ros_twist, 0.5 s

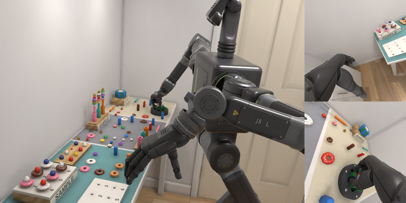R 139 -715 847, -17 -17 -97, 68 -74 1, 10, tips 15 29 125, 16 65 125, 7 44 68, -10 41 60, -22 40 54. L 276 438 1113, 0 0 -100, -100 0 0, 96, tips 15 12 123, 21 -106 124, 4 -106 125, -13 -107 122, -28 -104 102. Base. Camera 353 1010 1503, -10 -94 -33, -99 8 7

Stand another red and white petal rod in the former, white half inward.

right_twist: {linear: {x: 0.004, y: 0.023, z: 0.085}, angular: {x: 0.02, y: -0.01, z: 0.10}}
right_gripper: {position: 0.011}
right_thumb: {thumb_x: 0.000, thumb_y: 0.000, thumb_z: 0.000}
right_index: {index_x: 0.000, index_y: 0.000, index_z: 0.000}
right_middle: {middle_x: -0.002, middle_y: 0.000, middle_z: 0.005}
right_ring: {ring_x: 0.000, ring_y: -0.001, ring_z: 0.010}
right_little: {little_x: 0.000, little_y: 0.001, little_z: 0.005}
left_twist: {linear: {x: 0.000, y: -0.001, z: 0.000}, angular: {x: 0.00, y: 0.00, z: 0.00}}
left_gripper: {position: 0.096}
left_thumb: {thumb_x: 0.000, thumb_y: 0.000, thumb_z: 0.000}
left_index: {index_x: 0.000, index_y: 0.000, index_z: 0.000}
left_middle: {middle_x: 0.000, middle_y: 0.000, middle_z: 0.000}
left_ring: {ring_x: 0.000, ring_y: 0.000, ring_z: 0.000}
left_little: {little_x: 0.000, little_y: 0.000, little_z: 0.000}
cmd_vel: {linear: {x: 0.000, y: 0.000}, angular: {z: 0.000}}
